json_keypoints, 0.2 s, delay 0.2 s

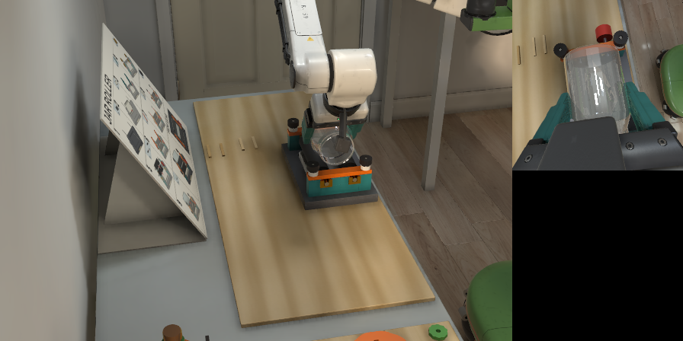R 660 86 110, 5 -57 -82, -100 -8 0, 79. Base. Camera 884 1283 796, -6 -84 -54, -100 8 -3
{"arm": {"points": [654.7, 154.7, 208.2, 710.0, 90.4, 109.7, 610.8, 82.1, 109.8]}, "base": [0.0, 0.0, 0.000]}

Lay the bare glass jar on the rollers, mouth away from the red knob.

{"arm": {"points": [654.9, 154.8, 207.8, 717.5, 91.0, 109.5, 603.9, 81.4, 109.5]}, "base": [0.2, 0.2, 0.000]}
